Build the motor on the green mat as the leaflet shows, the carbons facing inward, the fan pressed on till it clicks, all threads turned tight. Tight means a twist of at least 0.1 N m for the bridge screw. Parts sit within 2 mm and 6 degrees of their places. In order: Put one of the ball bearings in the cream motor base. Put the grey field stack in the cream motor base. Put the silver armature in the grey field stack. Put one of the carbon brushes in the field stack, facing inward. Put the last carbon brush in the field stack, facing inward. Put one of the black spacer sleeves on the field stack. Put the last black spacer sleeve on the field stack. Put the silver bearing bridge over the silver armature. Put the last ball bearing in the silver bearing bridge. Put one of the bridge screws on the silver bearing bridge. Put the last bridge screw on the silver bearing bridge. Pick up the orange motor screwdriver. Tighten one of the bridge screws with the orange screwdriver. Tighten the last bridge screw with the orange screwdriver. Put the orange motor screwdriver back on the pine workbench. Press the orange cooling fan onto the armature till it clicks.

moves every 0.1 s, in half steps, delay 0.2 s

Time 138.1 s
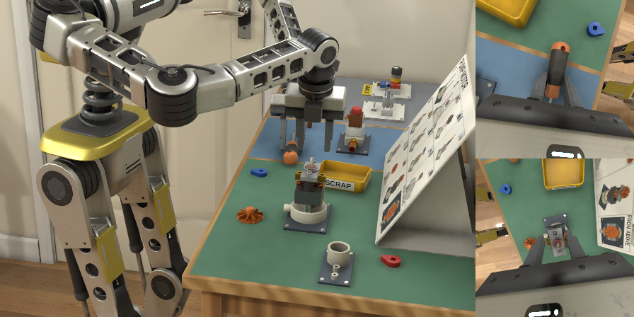C525 R545653597504598520598500480041e481610550 L539686666494587450401500511030e520599751

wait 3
R501486506507500498503 L500484500
R500470510515498497507 L500462500497500500500
R499450514524498496500 L500436497494500501500
R501436518529498495503 L499414494492502501500
R502430523531498494500 L503400487486502501500
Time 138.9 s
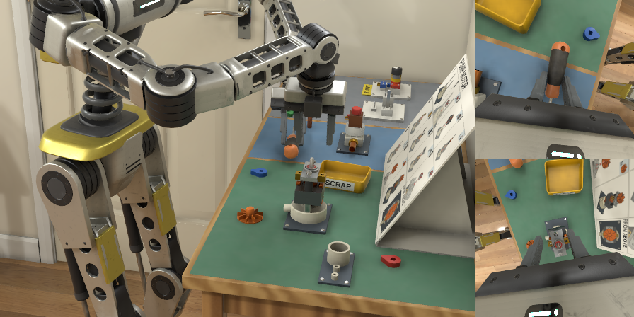C525 R545646599506595530598500481048e480609549 L539678666494586449401500511030e517597754

R502428523531498494504 L505394478482502503500
R501428521532498495500 L506394467479502504500
R501428521533496494500 L508398458480502502500
R501432521533496494500 L513406443480500502500
